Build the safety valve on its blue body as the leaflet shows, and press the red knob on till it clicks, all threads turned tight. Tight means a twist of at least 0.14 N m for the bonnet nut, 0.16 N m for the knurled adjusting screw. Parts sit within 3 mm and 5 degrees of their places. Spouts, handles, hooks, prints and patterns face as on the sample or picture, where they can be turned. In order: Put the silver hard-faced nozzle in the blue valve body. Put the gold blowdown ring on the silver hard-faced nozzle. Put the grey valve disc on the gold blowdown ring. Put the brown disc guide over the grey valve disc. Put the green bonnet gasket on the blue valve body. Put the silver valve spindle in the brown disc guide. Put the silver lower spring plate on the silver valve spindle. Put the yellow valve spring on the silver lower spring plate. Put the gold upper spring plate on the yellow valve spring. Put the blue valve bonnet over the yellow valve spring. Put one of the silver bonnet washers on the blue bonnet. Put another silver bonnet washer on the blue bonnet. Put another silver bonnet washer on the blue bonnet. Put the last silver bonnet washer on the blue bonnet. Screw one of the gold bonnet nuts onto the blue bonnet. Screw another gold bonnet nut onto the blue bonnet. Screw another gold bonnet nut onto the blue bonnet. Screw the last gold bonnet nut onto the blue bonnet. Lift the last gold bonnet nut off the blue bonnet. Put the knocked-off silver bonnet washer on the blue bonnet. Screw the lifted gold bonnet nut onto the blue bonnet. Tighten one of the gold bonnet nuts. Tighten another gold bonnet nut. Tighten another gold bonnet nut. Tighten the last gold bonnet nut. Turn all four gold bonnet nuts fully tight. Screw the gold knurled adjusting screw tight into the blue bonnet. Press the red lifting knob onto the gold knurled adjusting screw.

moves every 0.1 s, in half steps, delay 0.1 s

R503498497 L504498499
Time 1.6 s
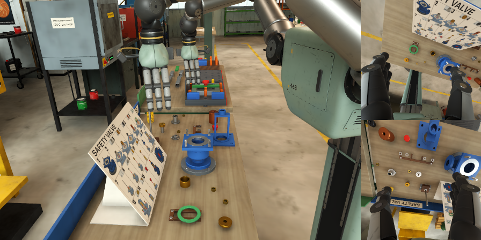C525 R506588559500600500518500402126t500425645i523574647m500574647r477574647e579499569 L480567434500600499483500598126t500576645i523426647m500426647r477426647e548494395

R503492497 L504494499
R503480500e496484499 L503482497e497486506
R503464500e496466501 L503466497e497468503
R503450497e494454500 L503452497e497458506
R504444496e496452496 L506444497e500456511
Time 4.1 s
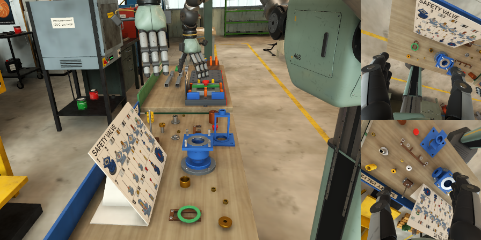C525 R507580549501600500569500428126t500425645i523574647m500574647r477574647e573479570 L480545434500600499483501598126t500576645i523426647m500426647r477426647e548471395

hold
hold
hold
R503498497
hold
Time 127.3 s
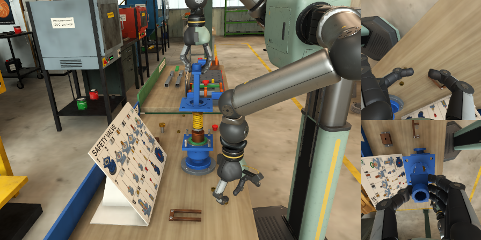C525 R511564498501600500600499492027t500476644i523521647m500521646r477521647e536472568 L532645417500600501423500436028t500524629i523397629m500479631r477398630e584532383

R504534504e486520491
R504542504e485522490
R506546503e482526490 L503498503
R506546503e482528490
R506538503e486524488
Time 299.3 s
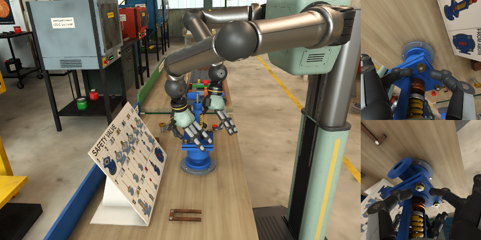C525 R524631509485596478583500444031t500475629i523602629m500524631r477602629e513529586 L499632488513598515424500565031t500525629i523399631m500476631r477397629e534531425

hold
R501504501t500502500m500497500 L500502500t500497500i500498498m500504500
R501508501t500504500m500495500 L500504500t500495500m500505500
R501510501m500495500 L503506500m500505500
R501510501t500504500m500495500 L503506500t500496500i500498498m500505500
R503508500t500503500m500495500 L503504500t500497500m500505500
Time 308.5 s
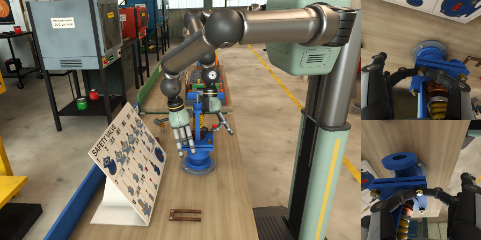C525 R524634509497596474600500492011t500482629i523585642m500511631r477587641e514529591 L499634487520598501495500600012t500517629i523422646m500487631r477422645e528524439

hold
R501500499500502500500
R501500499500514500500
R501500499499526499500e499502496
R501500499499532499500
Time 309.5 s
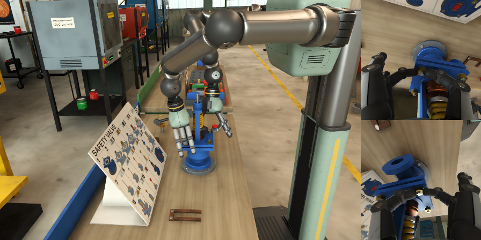C525 R524634509493596474596500473010t500483629i523582644m500511631r477584643e514530590 L499634487520598501495500600012t500517629i523422646m500487631r477422645e528524439

hold
hold
R501500501500506500500
R503500500500512500500
R503500500500514500500
R503500500500512500500
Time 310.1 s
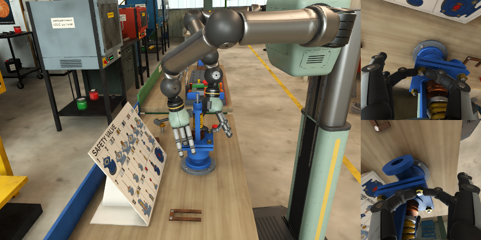C525 R524634509492596475595500468010t500483629i523582644m500511631r477584643e514530590 L499634487520598501495500600012t500517629i523422646m500487631r477422645e528524439

R501500501500512500500
R501500501500510500500
hold
R501500501499504499500m500467469
hold
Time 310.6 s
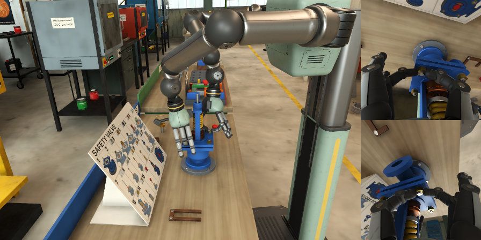C525 R524634509490596476593500462010t500483629i523582644m500511631r477584643e514530589 L499634487520598501495500600012t500517629i523422646m500487631r477422645e528524439

hold
Rt500512493m500480486r500502499 Lt500488493m500520487
Rt500499500m500499500r500501500 Lt500501500m500501500
Rm500500501 Lm500500501
Rt500499500m500501500 Lt500501500m500499500
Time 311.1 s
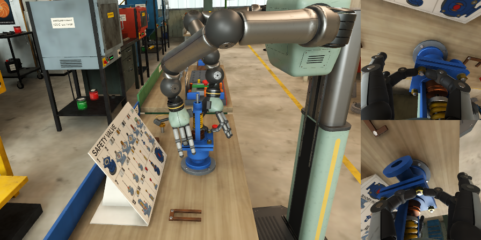C525 R524634509490596475592499461011t500482629i523582644m500511632r477585643e514531589 L499634487520598501495500600013t500518630i523422646m500487632r477422645e528524439

Rt500499500r500499500 Lt500501500
Rt500499500i500501499m500501499r500501500 L503500500t500502500m500499499
Rt500495500i500505497m500506499r500503498 Lt500505500i500498499m500495499r500498499
Rt500492500i500512493m500511498r500511493 Lt500508500i500487493m500491499r500487493
Rt500490500i500513491m500512499r500511492 Li500481489m500491499r500486492
Rt500495500i500513490m500507500r500510493 Lt500504500i500482488m500494500r500486492
Rt500499500i500508493m500502500 Lm500498500r500487491
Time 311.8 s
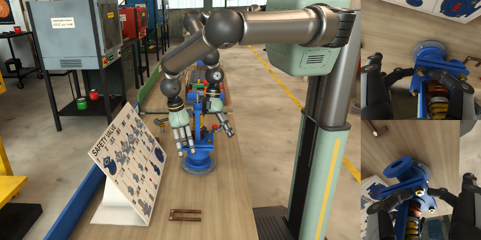C525 R524634509490596475592499461029t500475629i523593637m500521630r477593637e514531590 L499634487520598501495500600028t500524629i523412640m500478631r477413641e528524439

Rt500502500i500509492r500505496 Li500496496r500489492
R501486504500498500500r500504496 L506494500500494500500i500494494
R503468514501494501500i500507494r500504496 L510486499500484500500t500499500
R498456527501478501500i500507494 L516484493500468500500i500493494r500497497
R489456541503456500500i500504496e508458554 L521486490500452497500
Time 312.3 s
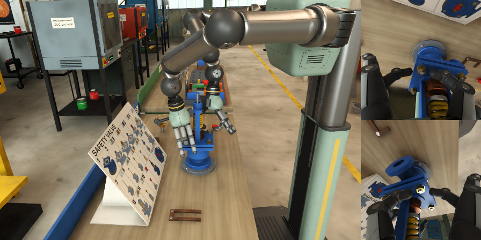C525 R524631510490596475593500463032t500474629i523598633m500524630r477596634e514528591 L499633487520598502490500599032t500526629i523404635m500476631r477400632e529524437

R479466542503438500500i500503497e510458554 L523490489501438496500r500497497
R471484533503424500500i500501499e509468533 L521492488501428499500r500496496
R464496521503416500500e504478510 L521494485501424499500i500496496r500497497
R463502508503414500500e499482479 L519494485501424499500
R463510497504414501500e494484453 L519496488501422499500
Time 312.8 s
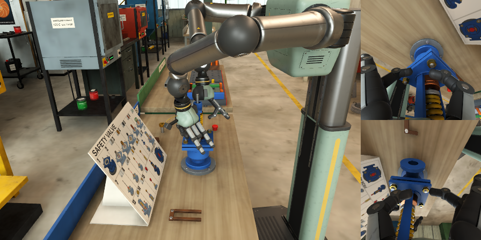C525 R518624519505597476598500521031t500475629i523603629m500524630r477596635e516519601 L504630484516598514436499577031t500525629i523401632m500476631r477400632e536528422

R465514490504414501500e493486435 L520496489501422499500i500498498r500497498
R464512482503414503500e496484418 L519494493501424499500
R464514477500414503500e500484405 L521496496501424499500r500496497
R464514474500416503500e504490401 L524496499503422500500i500498498r500498498
R465512475501424504500e507500410 L524496502503424500500
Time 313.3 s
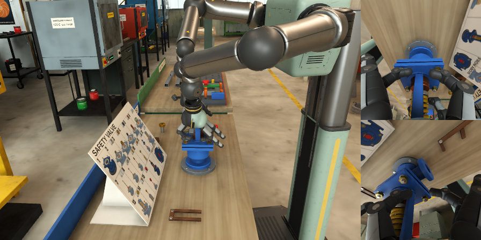C525 R507627516519598489552500586031t500475629i523603629m500524630r477596635e515514583 L509630481503597523401500515031t500525629i523402633m500476631r477398630e546533408

R472512480500438503500e507514429 L530498508501422499500r500499499
R482514490500458503500e504520458 L532498513501422501500i500498498
R490512498500476503500 L536500518501428501500
L538502522501434501500i500497497
R500500503500498500500 L536506520501446501500
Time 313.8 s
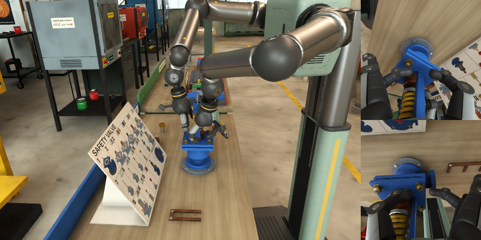C525 R500631511520598499505500600031t500475629i523603629m500524630r477596635e516516567 L516630483486597521415499447031t500525629i523405635m500476631r477399630e552537402

R503498503 L527508516501464501500i500495496
L518510510501480499500
hold
Li500496496
Li500496497
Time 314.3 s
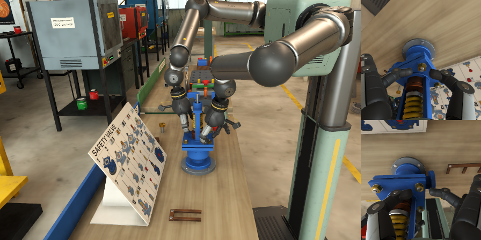C525 R500631511520598499504500600031t500475629i523603629m500524630r477596635e516516566 L522632486480596517435500424031t500525629i523401633m500476631r477398630e550541404

hold
hold
hold
R501500504
hold
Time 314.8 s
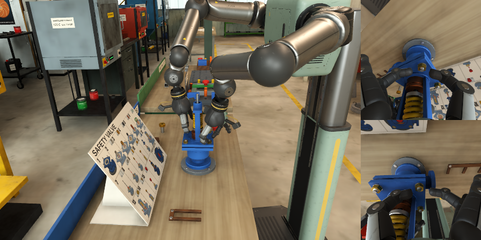C525 R500631511520598499504500600031t500475629i523603629m500524630r477596635e516516566 L522632486480596518435500424031t500525629i523398629m500476631r477398630e550541404

hold
hold
R501502501t500503500m500497500r500506495 L503502503t500497500m500504500r500499499
R501504501t500505500m500495500 L503506503t500495500m500505500
R503506500 L503510503m500505500
R503506500t500504500m500495500r500503497e497518500 L501508501t500496500m500505500
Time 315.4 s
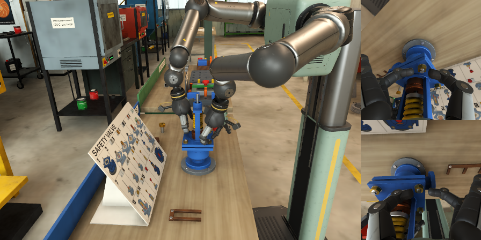C525 R500632512520598499504500600025t500477629i523603629m500521630r477601631e516517566 L522633486480596518434500424025t500522629i523398629m500480631r477399631e550542404

R501506501m500495500e496522504 L501506501m500505500
R501504501t500503500m500495500e497518503 L501504501t500497500m500505500
Rt500503500m500495500 Lt500497500m500505500
Rt500504500m500495500 Lt500496499m500505500
R503498503t500499500m500495500 L503498503t500501500m500501500
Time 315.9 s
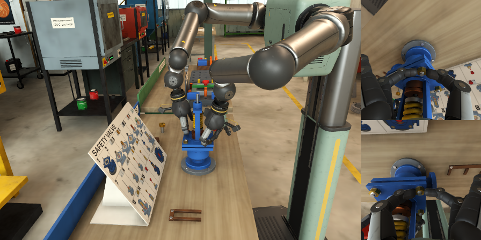C525 R500634511520598499504500600015t500481629i523603629m500514631r477600632e515520567 L522634486480596518434500424015t500519630i523398629m500486631r477399631e550543404

R503498503500502500500t500503498i500499501m500494497 L503498503499502501500t500493495i500503502m500513492r500500499
R503500503500514500500t500512492i500496504m500482487r500500499 L503498503499512501500t500485489i500506505m500524481r500503502e499492499
R503500503499526501500t500520486i500494505m500472476r500497502 L501498501500524500500t500479484i500506505m500531473r500505504
R503498503499532501500t500521485i500493505m500470474r500495504 L501498501500530500500t500479485i500506505m500530474r500506504
R503498503500534500500t500522485i500492506m500469474r500495504 L501498501500532500500t500479486i500506505m500531475r500504503
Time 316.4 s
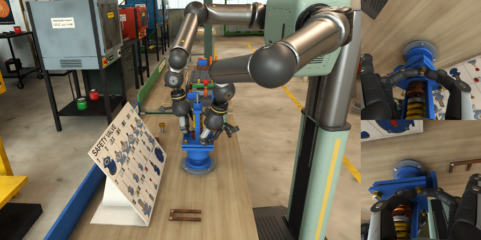C525 R500634511519598496517500599011t500483628i523597634m500511630r477595636e515521570 L522635486482596520426500433011t500517628i523403634m500488630r477406636e551542404

R503498503500532500500i500495504r500497502 L501498501500532500500t500480487i500507505m500529477r500503502
R503498503500532500500r500498501 L501498501500530500500i500507504
R503498503500532500500t500522484i500499500r500498501 L501498501500530500500t500479486i500507504m500531475
R503498503500532500500m500468472r500496502 L501498501500532500500i500507504r500498499
R503498503500532500500r500495503 L501498501499532501500i500507504m500531474
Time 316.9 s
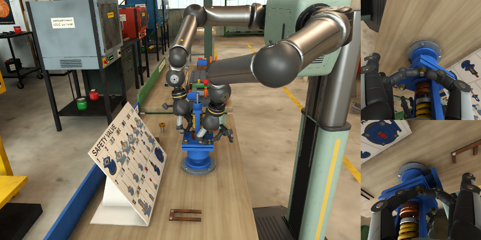C525 R500634511517598491546500589011t500483629i523588640m500512630r477589640e514524576 L522634486489596524409500457011t500517629i523413640m500488630r477413642e552541402

R503498503499532499500i500496502r500495503 L503498503499530501500t500479485i500507504m500532472
R503498503499534499500i500494504r500495503 L503498503500530500500
R503498500500534500500 L503498503500532500500e493490504
R503498500500532500500 L503498503501532501500
R503498500499530501500i500499500 L503498503501530501500
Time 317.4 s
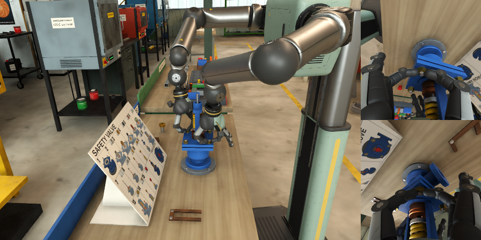C525 R500634511514598486571500570010t500484629i523583643m500512631r477583643e513527582 L522634486496596526401500485011t500517629i523420645m500488630r477411640e552539403

R503498500499524501500i500501499 L503498503500524500500
R501498501500516500500 L503498503499516501500
R501498501500512500500i500499500 L503498503499512501500
R501498501500512500500 L503498503500510500500
R501498501500512500500i500497501 L503498503500510500500
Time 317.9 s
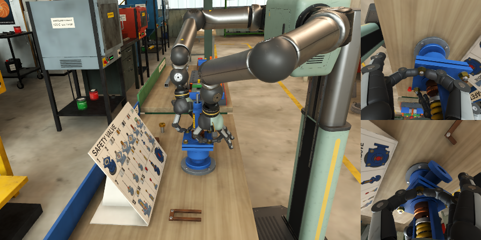C525 R500634511511598484583500556010t500484629i523582643m500512631r477582644e513529585 L522634486501596526400500502011t500517629i523421645m500488631r477411640e550538403

R501498501500510500500i500496501 L503498503500510500500
L503498503500508500500
R501498501500500500500 L501498501500500500500
hold
hold
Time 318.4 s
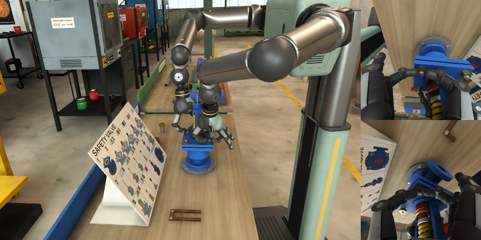C525 R500634511511598484585500552010t500484629i523578645m500512631r477582644e513529586 L522634486502596527400501506011t500516629i523421645m500488631r477411640e550538404

hold
hold
R501498501500508500500 L501498501500506500500
R501498501500514500500 L501498501500510500500
L501498501499512501500
L501498501499510501500
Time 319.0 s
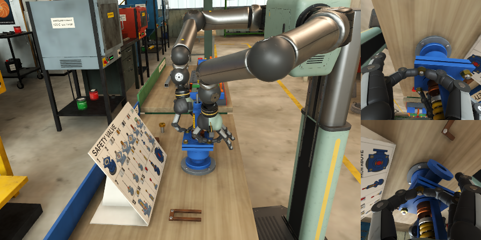C525 R500634511510598483588499547010t500484629i523578645m500512631r477582644e513530586 L522634486504596526401501511011t500516629i523421645m500488631r477411640e550538404

hold
L501498501500504500500
hold
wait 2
Rt500512493m500481488 Lt500488493m500520487
Rt500500499m500499500 Lt500501500m500501500
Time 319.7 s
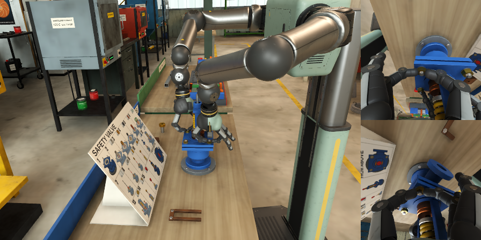C525 R500634511510598483588499547010t500484629i523578645m500512631r477582644e513530586 L522634486504596526401501514011t500516629i523421645m500488631r477411640e549538405

Rt500499500m500500501 Lm500500501
Rm500501500 Lt500501500m500499500
Rt500498500 Lt500501500
Ri500502499m500501499r500501499 Lm500499499
Rt500494500i500505498m500505499r500504498 Lt500505499i500498499m500495499r500499499
Rt500493500i500514493m500509499r500512493 Lt500509500i500488493m500490499r500493495
Ri500515492m500510499r500513492 Lt500508500i500483490r500490492
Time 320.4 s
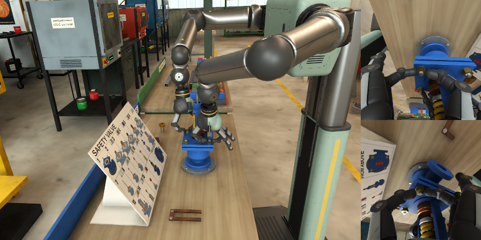C525 R500633511510598483588499547016t500481629i523579644m500515631r477583643e513530587 L522634486504596526401501515017t500519629i523420645m500485631r477411640e549538405

Ri500513492m500505500r500512491 Lt500504500i500483489m500495500
Ri500512492r500508493 Li500489492m500499500
Ri500509493r500507494 Li500494495r500496496
R503498503499486501500 L503498503500486500500i500496496
R501498501499460501500i500503497r500506495 L503498503501460501500i500497497
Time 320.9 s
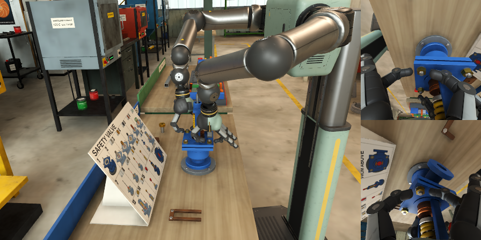C525 R500634511510598483588499547030t500475628i523599632m500523631r477597634e513530587 L522634486504596526401501515031t500526628i523401632m500477631r477405636e549538405

R501498501500440500500 L504498501501442501500t500499501i500496496r500495496
R500498500500430500500t500501500i500501499r500503497 L504498501500432500500t500498500i500496496
R500498500500428500500i500501499 L503498503500430500500
R500498503500426500500 L503498503499430501500t500499500r500496496e497504503
R500498503500426500500r500503497 L503498503499432501500r500496497
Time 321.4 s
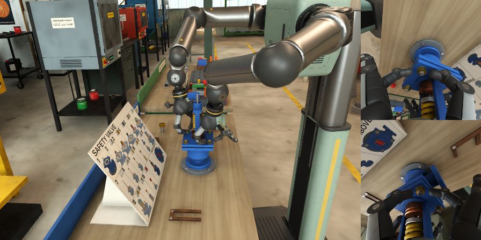C525 R500634511517598490552500585029t500476629i523602629m500523631r477601631e514526578 L522634486490596525407500464030t500525629i523401633m500477631r477401632e553541402

R501498501500430500500 L503498506500434500500
R501498501500450500500 L503498506500450500500i500496496
R501498501500476500500 L503498503500476500500
hold
L500498503
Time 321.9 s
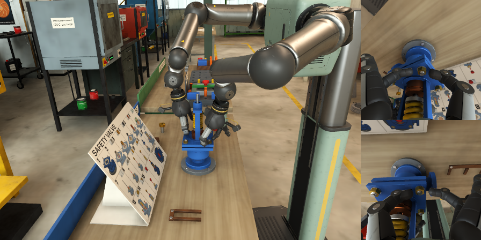C525 R500633511520598499503500600029t500476628i523602629m500523631r477600631e515521568 L522634486480596518435500424030t500524629i523402633m500477631r477398629e550542404

Li500496496
Rt500503500m500497500r500502498 Lt500497500m500503500
R503500503t500504500m500495500 L501500501t500495500m500505500
Rt500504500m500495500 Lm500505500
R503500503t500503500m500495500 Lt500496500i500495496m500505500
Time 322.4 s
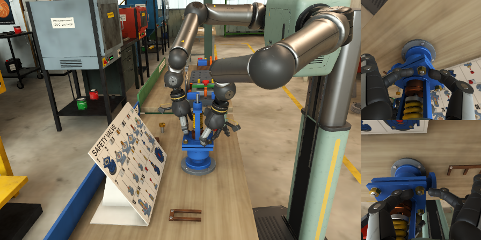C525 R500633511520598499503500600025t500478629i523602629m500521631r477600632e515521568 L522634486480596518434500424026t500523629i523402633m500479631r477398629e550542404

R503500503t500503500m500495500 Lt500497500m500505500
Rt500503500m500495500 Lt500497500m500505500
Rt500503500m500495500 Lt500497500m500505500
Rt500498500m500495500 Lt500501500m500505500
R501498504499508501500m500498500 L501498504500506500500t500497497i500499499m500506496r500501501
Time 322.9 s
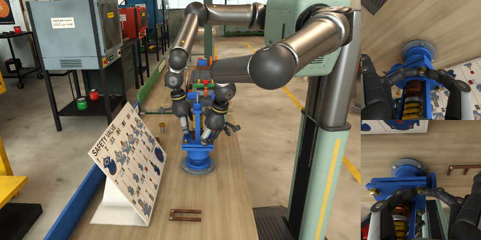C525 R500634511520598499504500600014t500481629i523602629m500513631r477600632e515521568 L522634486480596518434500424015t500518629i523399630m500486631r477398629e550543404

R501498504499520501500t500508496i500498502m500488493r500501499 L500500503500520500500t500488492i500502502m500519487r500505504
R503500503499530499500t500517490i500496504m500477482r500499501 L501500501499528501500t500480487i500505504m500528477r500506505
R503500503500532500500t500523485i500494505m500471474r500495504 L501498501499532501500t500479486i500507506m500530475r500506505
R503498503500534500500i500494505r500494505 L501498501500532500500t500478485i500507506m500532474r500506505
R503498503500534500500t500523485i500494505m500469473r500493505 L501498501500532500500t500478485i500506505m500532473r500506505
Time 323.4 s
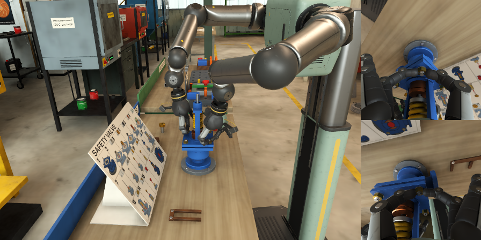C525 R500634512519598495522500598012t500482628i523599632m500511630r477598634e514523572 L522634486483596521422499437013t500518629i523403634m500487630r477403634e552542403

R501498501500488500500i500494505r500494504 L503498503499490501500i500506504r500507505
Rt500523484i500493505m500468472r500495503 Lt500478484r500506504
Rr500495503
Rr500494503 L501500501i500504502r500504502
Ri500496502m500468471r500494503 Li500505503r500504502
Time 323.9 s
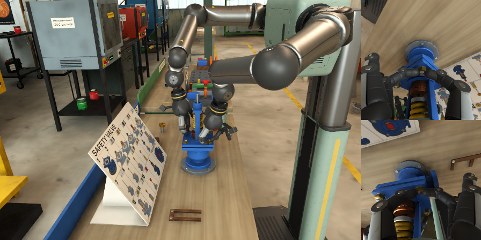C525 R500633511519598495523500597010t500483629i523590639m500512631r477588640e514523573 L522634486483596521421499438012t500517629i523411640m500488631r477411640e552542403

R501500504500504500500i500496503r500495503 L501500501500502500500i500505503r500504502
R503500503500510500500i500495503r500495503 L501500501500508500500i500505503r500505502
R503500503500516500500 L501500501500512500500
R503500503500518500500i500501499r500498501 L501500501500514500500i500502501r500505502
R503500503500516500500i500500499 L501500501500514500500
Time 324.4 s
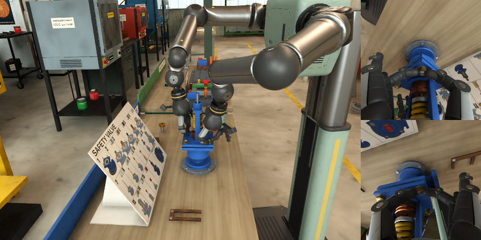C525 R500633511519598494529501596011t500483629i523584643m500512631r477581644e514524574 L522634486484596522419499442012t500517629i523417643m500488631r477418643e552542402

R503500503500516500500i500499500 L501500501500512500500
R503500503500512500500i500497502 L501500501499510501500
Ri500495502
hold
Ri500498501
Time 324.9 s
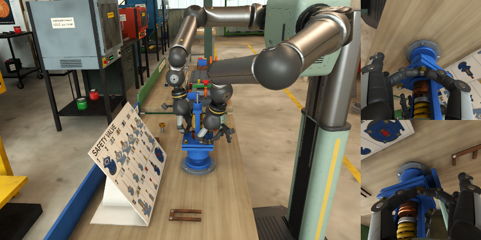C525 R500633511518598492538501592011t500483629i523582644m500512631r477580645e514525576 L522634486485596523414499448012t500517629i523418644m500488631r477421644e553542402

Ri500498501r500499500
hold
hold
Rr500499500 L501500501500504500500
L501500501500508500500
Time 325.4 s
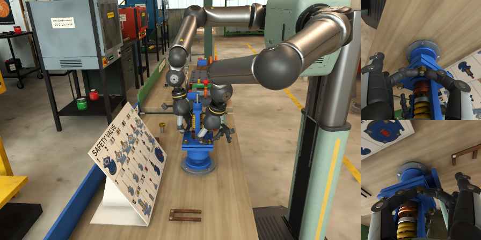C525 R500633511518598492538501592011t500483629i523578645m500512631r477579645e514525576 L522634486486596523414499449012t500517629i523418644m500488631r477421644e553542402

L501500501500510500500
L501500501500510500500
L501500501499508501500
L501500501499508501500
hold
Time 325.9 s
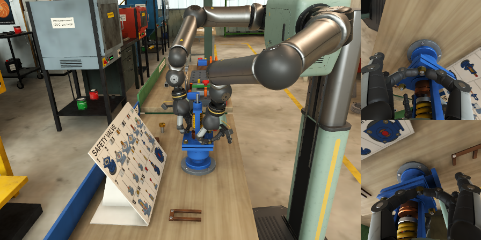C525 R500633511518598492539501592011t500483629i523578645m500512631r477578645e514525576 L522634486487596524411499454012t500517629i523418644m500488631r477421644e553542402

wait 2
Rt500512493m500481488 Lt500488493m500519488
Rt500501500m500499500 Lt500501500m500501500
Rt500499500m500500501 Lm500500501
Rt500499500m500501500 Lt500501500m500499500
Rt500499500m500501500 Lt500501500m500499500
Rt500499500m500502500 Lt500501500m500499500
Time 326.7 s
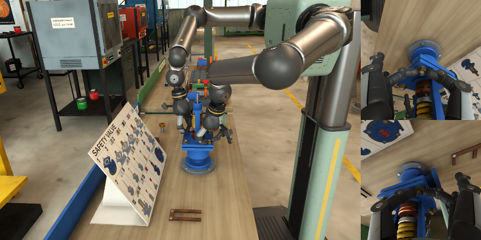C525 R500633511518598492539501592014t500481629i523578645m500513632r477578645e514525576 L522634486487596524410499456015t500519629i523418644m500486631r477421644e553542402

Rt500495500i500502499m500506500r500502499 Lt500505500i500499499m500495500r500498499
Rt500492500i500513493m500510499r500512494 Lt500509500i500489493m500490499r500488494
Rt500489500i500517490m500509499r500514492 Li500484490m500489499r500486492
Rt500494499i500516490r500514492 Lt500504500m500494500r500486492
Rt500499500i500513491r500513491 Lt500501500i500489492r500487491
Rt500502500i500509493r500510492 Lt500499500i500494495r500490492
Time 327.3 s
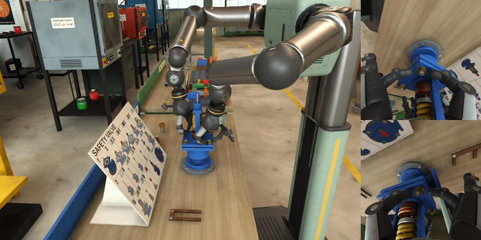C525 R500634512518598492539501592032t500473629i523592637m500523631r477591638e514525576 L522634486487596524410499456032t500526629i523404635m500476630r477408637e553542402

Ri500506495r500508494 Li500496496
Li500497497r500497497
R507494502500508500500i500503497 L499496501499504499500i500497497r500496496
R518488502500518500500 L493490501499512499500r500496496
R530486502499536499500 L483486503500528500500
